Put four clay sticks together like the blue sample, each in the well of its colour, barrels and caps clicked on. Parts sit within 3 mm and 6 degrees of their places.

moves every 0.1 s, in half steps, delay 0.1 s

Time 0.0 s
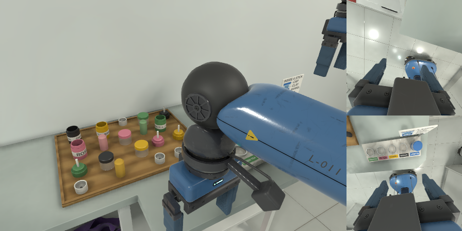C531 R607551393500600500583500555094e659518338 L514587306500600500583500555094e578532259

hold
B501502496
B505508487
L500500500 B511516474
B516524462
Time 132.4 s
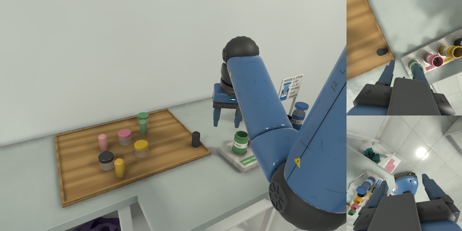C531 R668571422500600500597500476094e663538346 L538592392501597525600500497039e549562304

L434516521500470500500
L445516519499474502500
L457518514499480502500
L469518510500486500500
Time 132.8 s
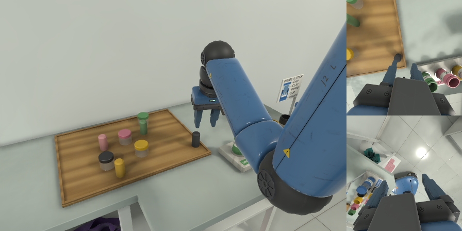C531 R668571422500600500597500476094e663538346 L524596397496597524598500518039e546561309

L483518506502492501500
L492512502502496501500
L498508499
hold
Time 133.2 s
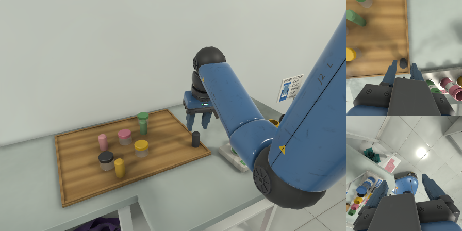C531 R668571422500600500597500476094e663538346 L521600398494597524597500523039e546561309

hold
hold
L500510500
L500520500
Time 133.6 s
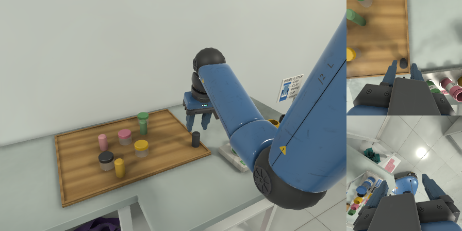C531 R668571422500600500597500476094e663538346 L521600398494597524597500523039e546561309

L501524498
L501524498
L500520500
L500514500
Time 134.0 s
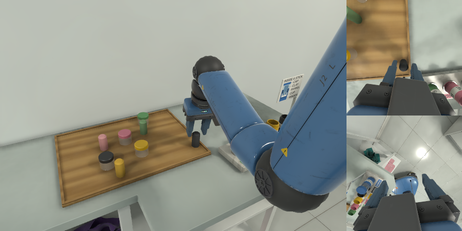C531 R668571422500600500597500476094e663538346 L521606398494597524597500523039e546561308

hold
hold
L501500498500500500484
hold
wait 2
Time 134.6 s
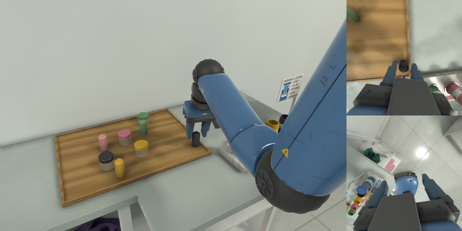C531 R668571422500600500597500476094e663538346 L521607398494597524597500523039e546562308

hold
hold
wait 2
L500490500
L500478500
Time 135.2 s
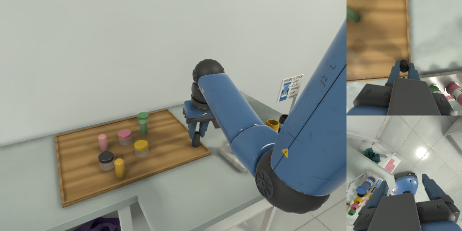C531 R668571422500600500597500476094e663538346 L521607398494597524597500523025e546562308

L503458502
L512444503
L532438505
L552442510
